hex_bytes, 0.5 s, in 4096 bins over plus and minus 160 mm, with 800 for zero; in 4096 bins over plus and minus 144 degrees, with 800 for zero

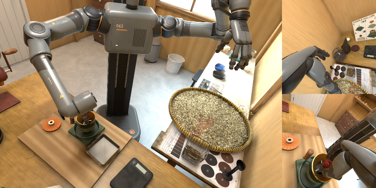R -172 667 544, 0 100 0, -20 0 98, 34, tips 17 22 124, 26 72 125, 6 72 124, -13 40 66. L 382 276 577, 0 100 0, -19 0 98, 96, tips 17 13 122, 29 -106 123, 6 -107 125, -18 -107 121. Base. Camera 1557, 11 66 74, 99 -16 0

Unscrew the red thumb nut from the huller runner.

7F78127FF801804B92A60800800800800800800800800800800800800800800800800800800000800800800800800800800800800800800800800800800
